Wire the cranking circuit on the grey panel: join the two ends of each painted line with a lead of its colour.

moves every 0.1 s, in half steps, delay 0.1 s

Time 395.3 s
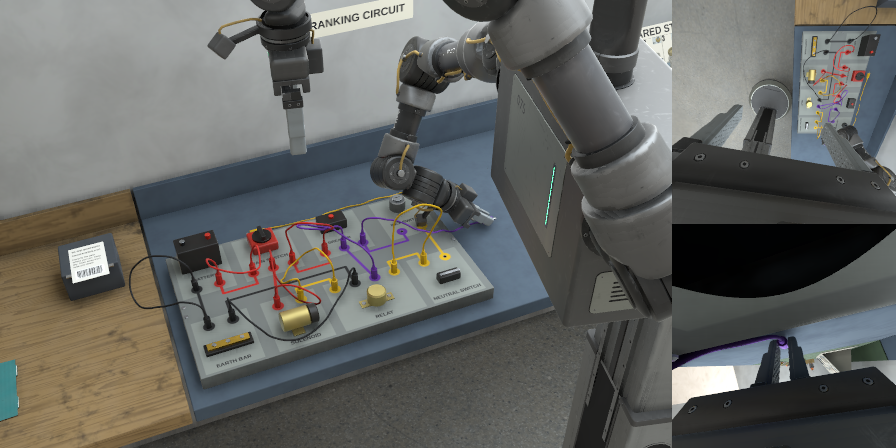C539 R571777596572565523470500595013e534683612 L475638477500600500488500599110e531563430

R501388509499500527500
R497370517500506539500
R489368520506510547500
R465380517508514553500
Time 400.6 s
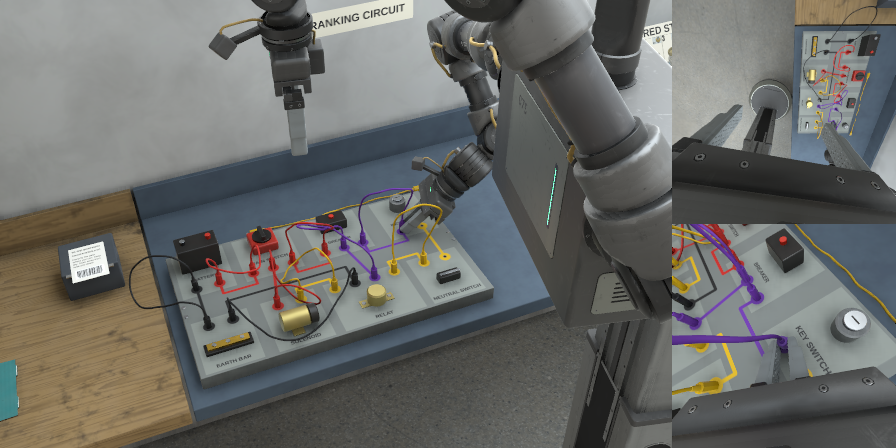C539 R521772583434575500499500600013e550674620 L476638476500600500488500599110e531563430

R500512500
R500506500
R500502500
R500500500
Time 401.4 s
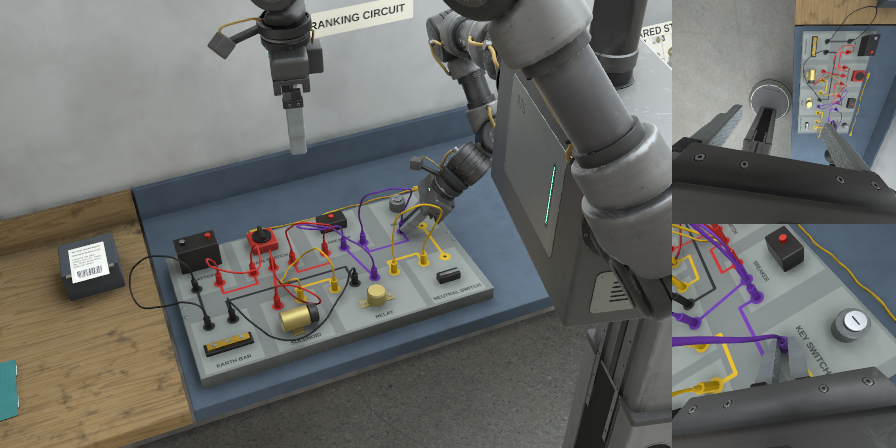C539 R521772583436576499499500600013e550673621 L475638477500600500488500599110e531563430

R500498500500500500515
hold
hold
hold
R507492500
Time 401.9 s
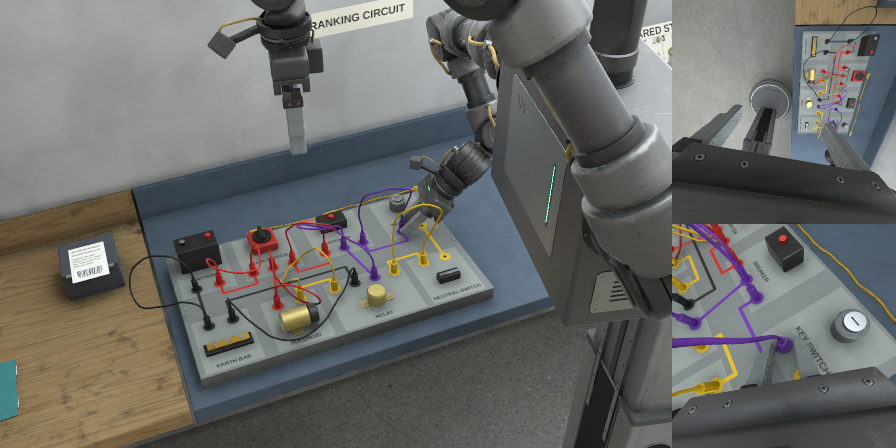C539 R520772583436576499499500600028e550673621 L475638477500600500488500599110e531563430

R521474502
R544454511497502499500
R567434529491502497500
R568438538483502490500
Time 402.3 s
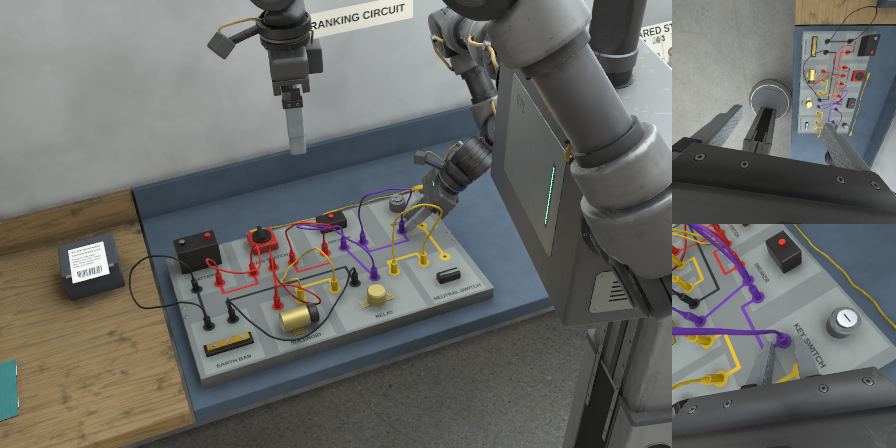C539 R524768584436577499499500600028e552670622 L475638477500600500488500599110e531563430

R551458542476502480500
R529482536471502472500
R516496533469502466500
R510502532471500462500
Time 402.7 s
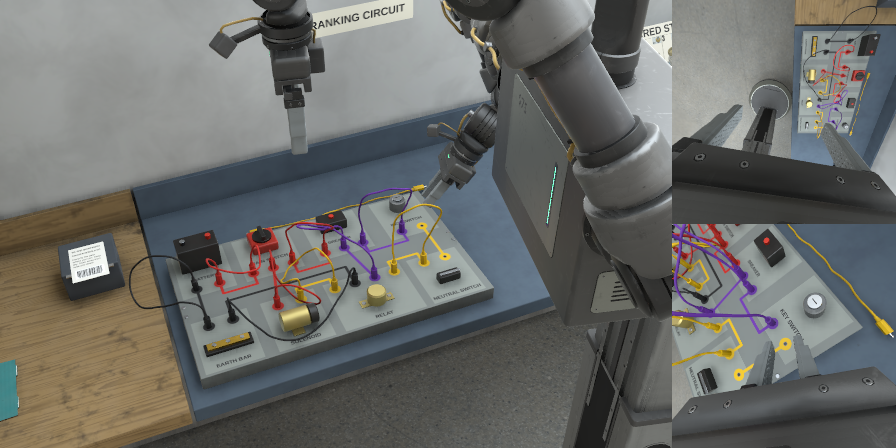C539 R534759591444582489502514599028e556650627 L476638477500600500488500599110e531563430

R507504531472496459500
R508504533472494456500
R505506535471490454500
R502508538471488452500
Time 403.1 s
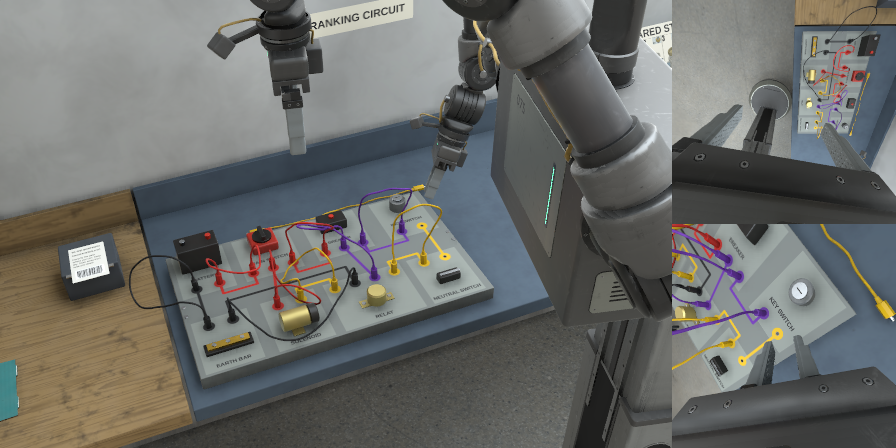C539 R536760597467590472506532595028e559635627 L475638477500600500488500599110e531563430

R498508536473484451500
R497508534480484453500
R494508531485482457500
R492508527488480462500
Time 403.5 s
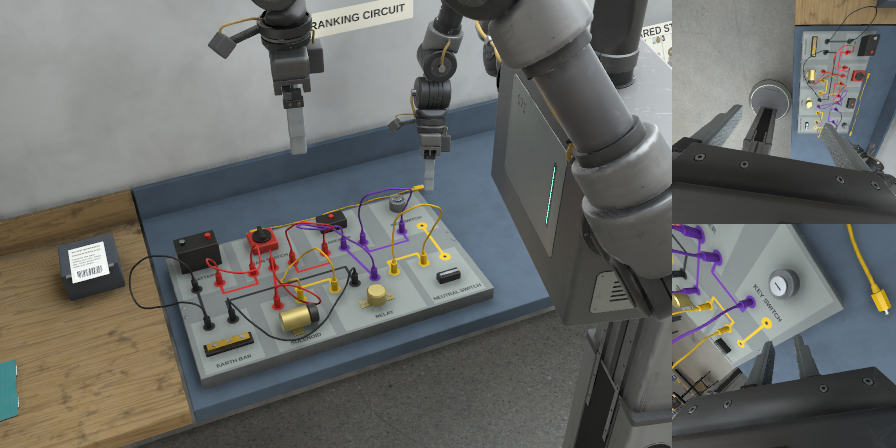C539 R537761604498589455510545589028e556636627 L475638477500600500488500599110e531563430

R493508525492480467500
R492508523497478468500
R491510526503478469500
R488508525506476467500
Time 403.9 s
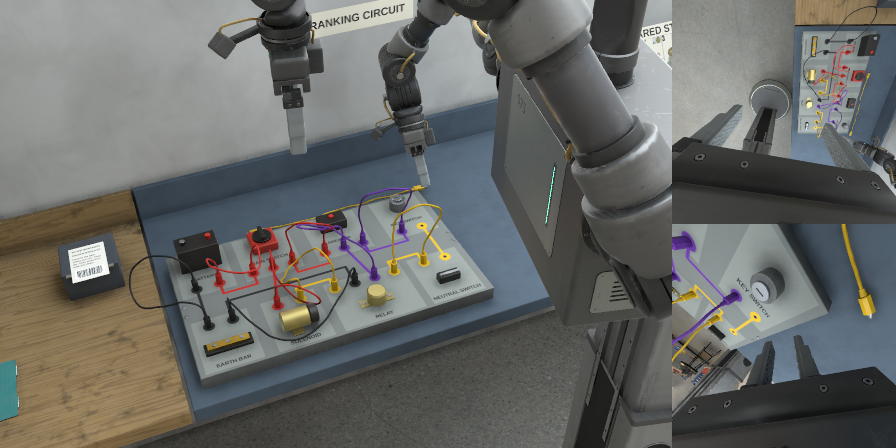C539 R536762610524584451510548587028e549648626 L476638477500600500488500599110e531563430

R486508529512472465500
R485508527518470463500e405578454
R483508529523470462500e392558443
R481508533531472461500e378540433
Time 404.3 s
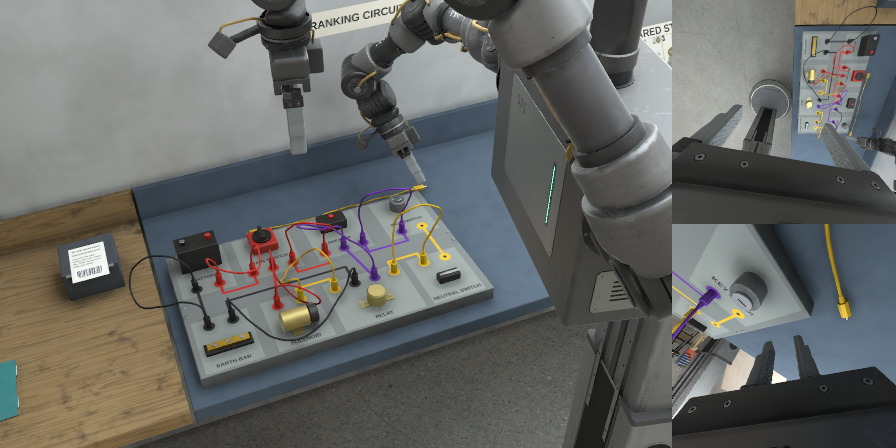C539 R534764616552578465505538592028e531666618 L475638477500600500488500599110e531563430

R475508542541472462500e371536419
R469512553548474464500e376546401
R466520563549478473500e395564395
R473528560540484484500e432574406
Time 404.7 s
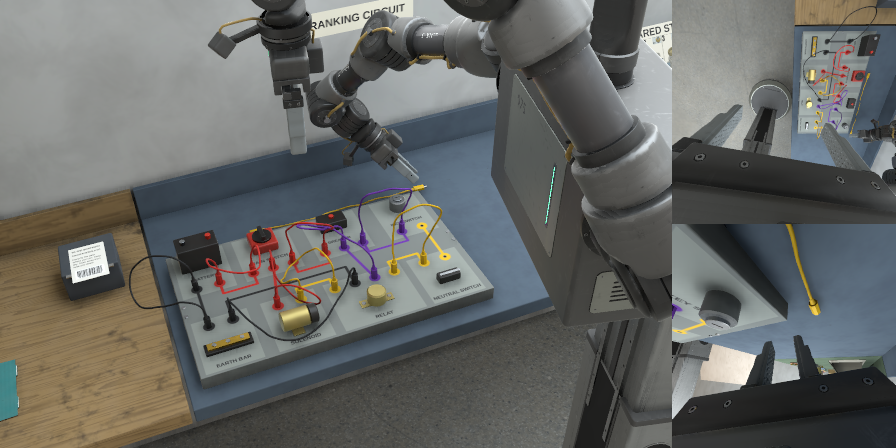C539 R530765624573568493497514599028e509675601 L475638477500600500488500599110e531563430

R488536542523488494500e470570433
R504534524
R508526512503496501500
R503512505
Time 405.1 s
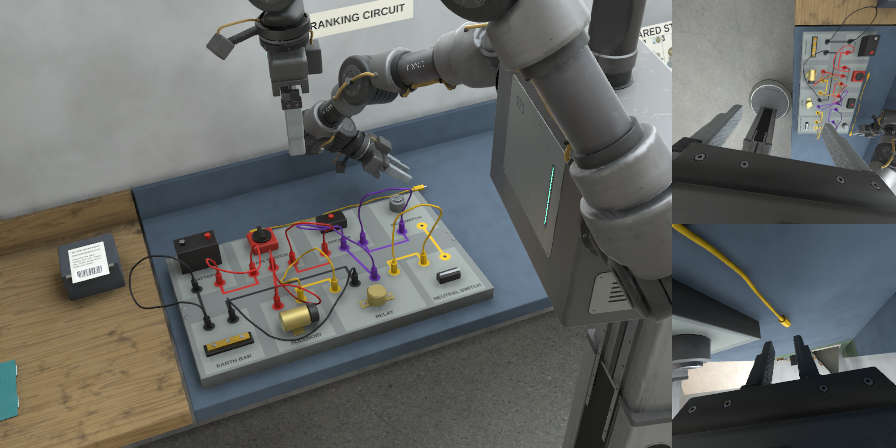C539 R528771631576564506492501600028e505685592 L475638477500600500488500599110e531563430

R500504500
hold
hold
R500500500
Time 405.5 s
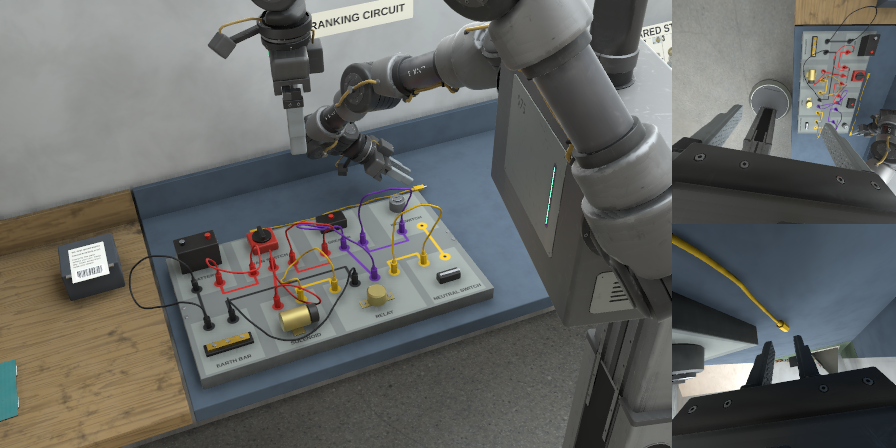C539 R528772631576564507491500600028e505686591 L475638477500600500488500599110e531563430

hold
hold
hold
R500500500
